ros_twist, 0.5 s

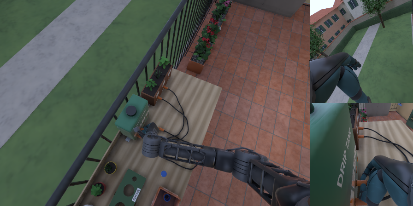R 422 -26 47, 31 49 -81, 45 -83 -33, 0, tips 12 36 106, 18 58 111, 7 45 63, -10 44 56. L 534 340 714, 0 0 -100, -100 0 0, 96, tips 15 12 123, 21 -106 124, 4 -106 125, -13 -107 122. Base. Head -19 66. Camera 214 -21 850, 38 -14 -91, -32 -95 0

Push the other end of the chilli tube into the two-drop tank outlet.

right_twist: {linear: {x: 0.002, y: 0.001, z: 0.000}, angular: {x: -0.01, y: 0.02, z: -0.04}}
right_gripper: {position: 0.000}
right_thumb: {thumb_x: 0.000, thumb_y: 0.000, thumb_z: 0.000}
right_index: {index_x: 0.000, index_y: 0.000, index_z: 0.000}
right_middle: {middle_x: 0.000, middle_y: 0.000, middle_z: 0.000}
right_ring: {ring_x: 0.000, ring_y: 0.000, ring_z: 0.000}
left_twist: {linear: {x: 0.000, y: 0.000, z: 0.000}, angular: {x: 0.00, y: 0.00, z: 0.00}}
left_gripper: {position: 0.096}
left_thumb: {thumb_x: 0.000, thumb_y: 0.000, thumb_z: 0.000}
left_index: {index_x: 0.000, index_y: 0.000, index_z: 0.000}
left_middle: {middle_x: 0.000, middle_y: 0.000, middle_z: 0.000}
left_ring: {ring_x: 0.000, ring_y: 0.000, ring_z: 0.000}
cmd_vel: {linear: {x: 0.000, y: 0.000}, angular: {z: 0.000}}
head: {pan: 0.00, tilt: 0.00}
